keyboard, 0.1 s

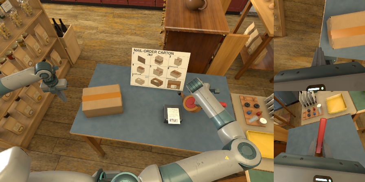R 432 840 479, 59 81 9, -34 34 -87, 22. L -465 826 506, 1 100 -4, 99 0 13, 0. Base. Camera 1029, -1 82 57, 100 2 0

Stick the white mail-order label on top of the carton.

R> d13 f15 s6 i2 e7 j4 x10
